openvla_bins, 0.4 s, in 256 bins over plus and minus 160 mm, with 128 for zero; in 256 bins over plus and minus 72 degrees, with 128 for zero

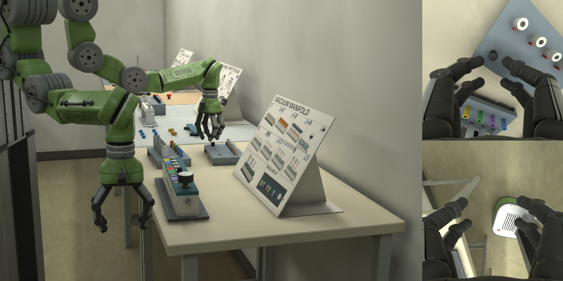R -192 178 1178, -1 97 23, -98 4 -20, 68, tips 18 -42 146, 18 42 146, -18 42 146, -18 -42 147. L -5 -17 2043, -1 97 23, 71 17 -69, 24, tips 18 20 146, 18 -20 147, -18 -20 146, -18 20 146. Base. Camera 1384, 0 -97 -23

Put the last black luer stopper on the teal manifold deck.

128 128 128 128 128 128 138 128 128 128 128 128 128 128 128 128 128 128 128 128 129 128 128 128 128 48 128 128 128 128 128 128 128 128 128 128 128 128 128 128 128
